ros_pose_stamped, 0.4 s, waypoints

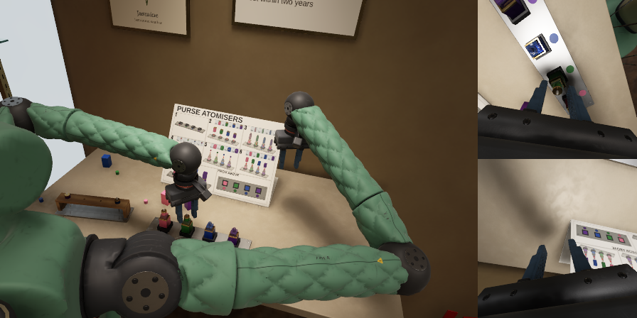R 529 -665 1032, 0 0 -100, 0 100 0, 40. L 424 -327 931, 0 0 -100, -39 92 0, 36. Base. Camera -342 -317 1638, 82 -17 -54, -16 -99 6
right_pose: {position: {x: 0.5288, y: -0.6645, z: 1.0324}, orientation: {x: 0.000, y: 1.000, z: 0.001, w: 0.001}}
right_gripper: {position: 0.0402}
left_pose: {position: {x: 0.4236, y: -0.3268, z: 0.9310}, orientation: {x: 0.199, y: -0.980, z: 0.000, w: 0.001}}
left_gripper: {position: 0.0359}
base: {forward: 0.0000, left: 0.0000, turn_left: 0.000}

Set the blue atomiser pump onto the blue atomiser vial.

right_pose: {position: {x: 0.5288, y: -0.6646, z: 1.0324}, orientation: {x: 0.000, y: 1.000, z: 0.001, w: 0.001}}
left_pose: {position: {x: 0.4238, y: -0.3267, z: 0.9324}, orientation: {x: 0.506, y: -0.862, z: -0.001, w: 0.001}}
